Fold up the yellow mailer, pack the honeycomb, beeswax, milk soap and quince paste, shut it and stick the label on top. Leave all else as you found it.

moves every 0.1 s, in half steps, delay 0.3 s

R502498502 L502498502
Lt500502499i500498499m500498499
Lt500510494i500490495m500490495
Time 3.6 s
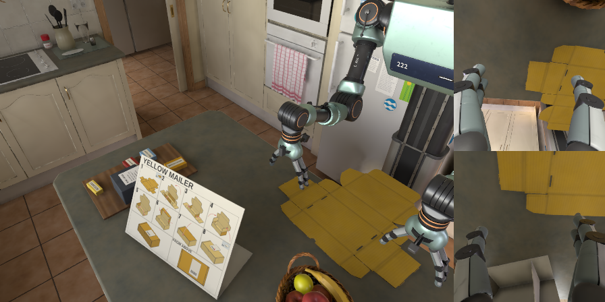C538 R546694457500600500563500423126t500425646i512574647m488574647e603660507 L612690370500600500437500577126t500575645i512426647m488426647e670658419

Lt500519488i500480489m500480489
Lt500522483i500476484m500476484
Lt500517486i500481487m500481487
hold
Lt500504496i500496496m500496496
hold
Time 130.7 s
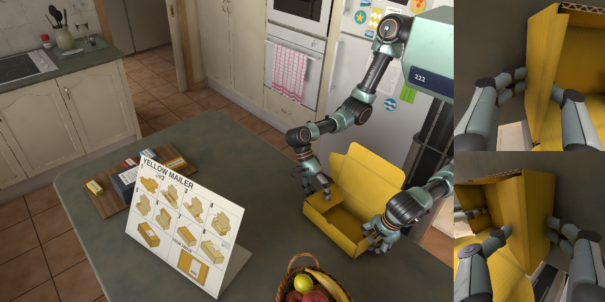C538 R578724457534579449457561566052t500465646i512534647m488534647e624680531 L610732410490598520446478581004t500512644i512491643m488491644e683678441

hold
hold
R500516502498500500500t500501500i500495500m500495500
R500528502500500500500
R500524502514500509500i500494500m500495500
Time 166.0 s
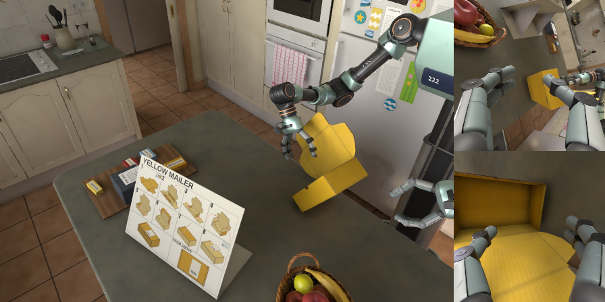C538 R559690490523585453434549557104t500440646i512560646m488561646e609666558 L607658396412540525492434574042t500530645i512471647m488471646e717678412

R476462607518460532500 L521446527494494527500
R481476604522456531500 L512474513499496514500
R481490602525452528500 L504492501
R485498595528452522500 L502500498500500502500
R490498592531450520500 L502500498
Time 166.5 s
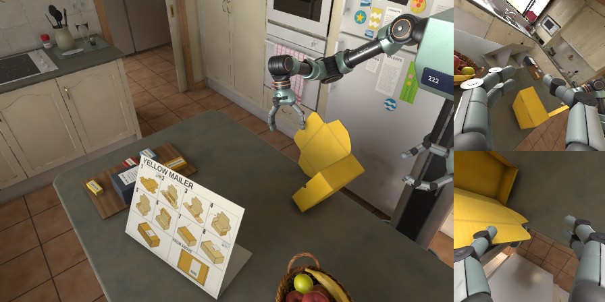C538 R551681517509595469409521537102t500440646i512559646m488559647e606651582 L611640404402513516505440580042t500530645i512471647m488471646e726682420

R495498585531448518500
R498498573527452516500
R501498545516470509500
hold
hold
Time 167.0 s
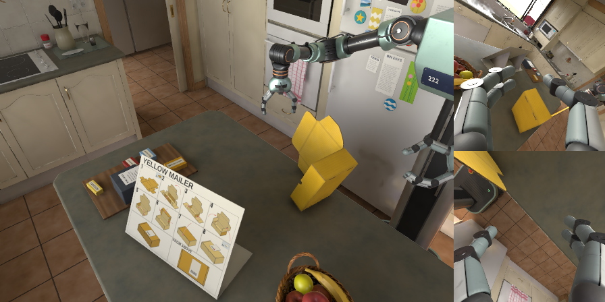C538 R547681542498600497400497493102t500440646i512559646m488559647e608637597 L611640404402511515505440580042t500530645i512471647m488471646e726682420

R502496498500500500500
hold
R504498501
hold
hold
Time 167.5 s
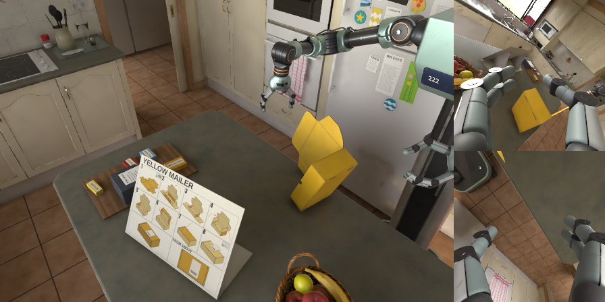C538 R547681546495600501401495484102t500440646i512559646m488559647e608635598 L611640404402511515505440580042t500530645i512471647m488471646e726682420

L504498499
R504498501 L508498500
hold
R506496501 L508498500
hold
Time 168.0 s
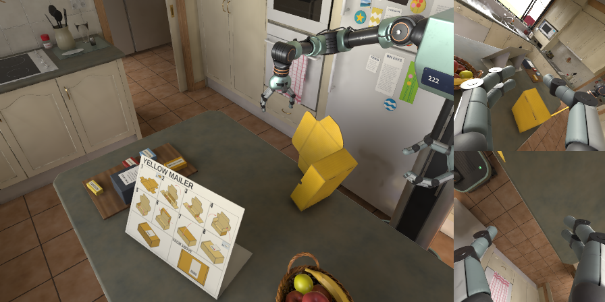C538 R547681546495600501401495484102t500440646i512559646m488559647e608635598 L611639404402511515505440580042t500530645i512471647m488471646e726682420

hold
hold
B499499502
B498494506
B497486513
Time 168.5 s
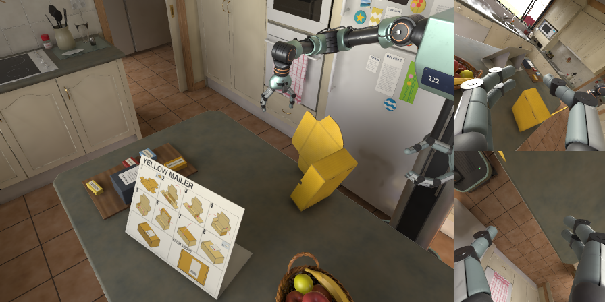C538 R547681546495600501401495484102t500440646i512559646m488559647e608634599 L612639404402511515505440580042t500530645i512471647m488471646e727682420

B495477521
B493470528
B492463534
B491457540
B490451545
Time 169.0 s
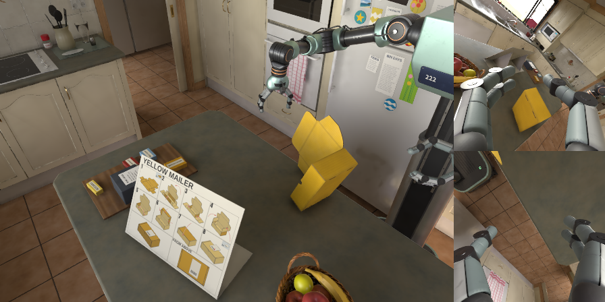C538 R541680544495600501403495477102t500440646i512559646m488559647e600634601 L616640407401511508500440580042t500530645i512471647m488471646e729682429

B489446551
B488440556
B488438558
B487433562
B487432564
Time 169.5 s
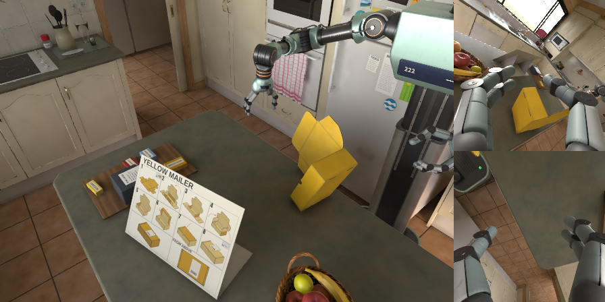C538 R526680540495600500408495462102t500440646i512559646m488559647e572634606 L622639417401511492487440579042t500530645i512471647m488471646e730682459

B487429567
B487428568
B487430566
B487429566
B487432563
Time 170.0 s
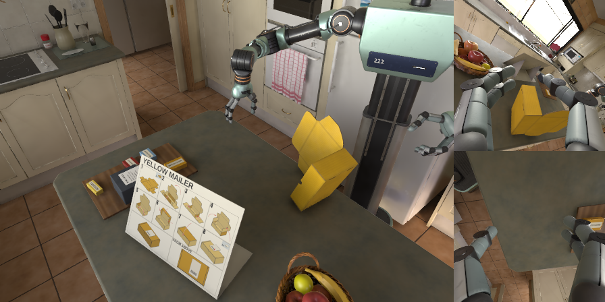C538 R503681528495600498421495439102t500440646i512559646m488559647e535635603 L628639435407511466466440573042t500530645i512471647m488471646e723682499

B488436560
B488437559
B489442554
B489447550
B490453544
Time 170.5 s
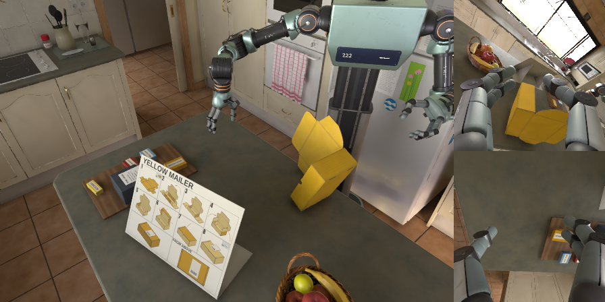C538 R487681514496600497436495424102t500440646i512559646m488559647e500635593 L629639449416511447452440564042t500530645i512471647m488471646e707682535

B491460538
B493467532
L508500500 B494473526
B496481518
B497489511
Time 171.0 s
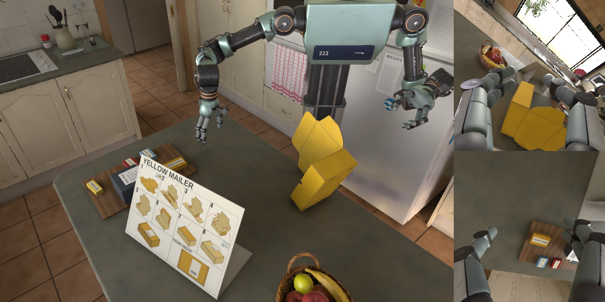C538 R478681501496600497449495414102t500440646i512559646m488559647e478635582 L628639460426511434442440555042t500530645i512471647m488471646e692682558

hold
hold
hold
hold
hold
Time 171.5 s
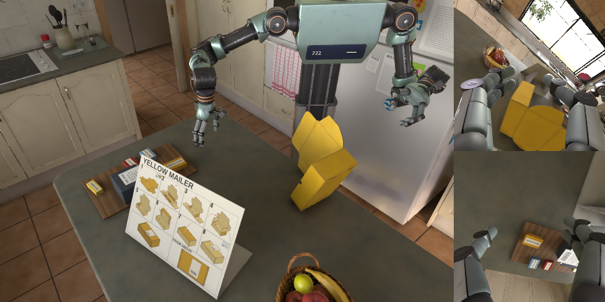C538 R477681498496600497452495412102t500440646i512559646m488559647e473634579 L629639462428511432440440553042t500530645i512471647m488471646e688682562

hold
hold
hold
hold
R534518495495494487500t500504500i500494500m500495500
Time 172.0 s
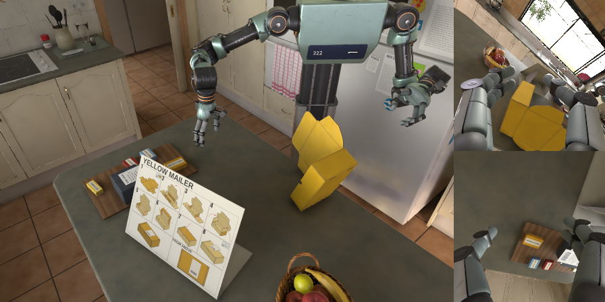C538 R476681498497600497452495413102t500440646i512559646m488559647e473634579 L628639462428511432440440553042t500530645i512471647m488471646e687682562

R564538488489488473500t500511500i500487500m500488500
R575548484486486467500i500487500m500488500
R575546482485488464500t500508500i500487500m500488500
R577544483483490464500t500505500i500488500m500488500
R579540481482490466500t500505500i500488500m500488500
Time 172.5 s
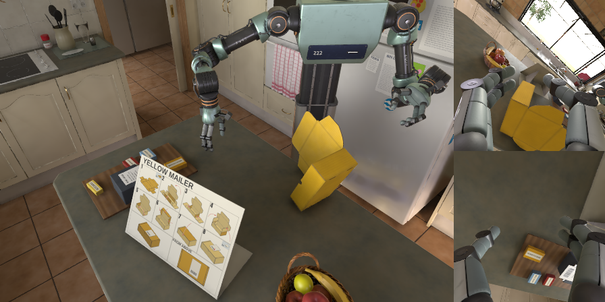C538 R487688496512599491457497410083t500449646i512548646m488549647e475638580 L629639462428511432440440553042t500530645i512471647m488471646e687682562

R579534481482492466500t500506500i500488500m500488500
R584532480481494463500t500508500i500489500m500488500
R582528480479498463500t500509500i500495500m500495500
R582526478475500460500t500512500i500496500m500495500
R582522476475504460500t500508500i500499500m500499500
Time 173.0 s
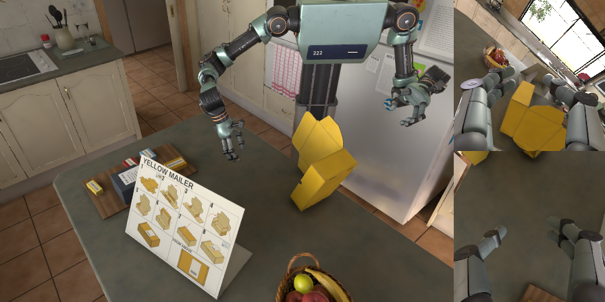C538 R511699489548585477464495407054t500459646i512530647m488530647e481650582 L629639462428511432440440553042t500530645i512471647m488471646e687682562

R582520476475506460500t500505499i500493499m500493499
R580518475473512460500t500504500i500499500m500499500
R573516474473520460500t500507498i500496499m500496499
R562514474475526462500t500515496i500491498m500491498
R554518476477530463500t500501500i500502500m500502500
